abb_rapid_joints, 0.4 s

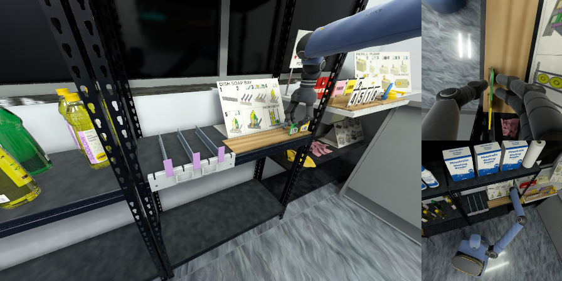R joints 134 18 -138 74 -73 47 97, 907 -238 76, 0 0 -100, 79 61 0, 15, tips 0 -19 177, 15 18 178, -15 18 178. Torso joints 265. Base. Head 14 29. Camera 143 19 348, 85 22 -48, 25 -97 0
MoveAbsJ [133.7,18.2,-138.4,73.8,-72.7,47.2,97.2], vmax, fine, tool0;
g_MoveTo 14.6;
Set_thumb [0.0,-19.2,176.8];
Set_index [15.2,18.0,178.1];
Set_middle [-15.2,18.0,178.0];
Set_torso [265.1];
Set_base [0.0,0.0,0.0];
Set_head [14.3,28.6];

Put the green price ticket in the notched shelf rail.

MoveAbsJ [133.7,18.2,-138.4,73.7,-72.7,47.2,97.2], vmax, fine, tool0;
g_MoveTo 2.4;
Set_thumb [0.0,-12.0,176.9];
Set_index [15.2,13.0,178.1];
Set_middle [-15.2,13.0,178.0];
Set_base [0.0,-0.2,0.0];
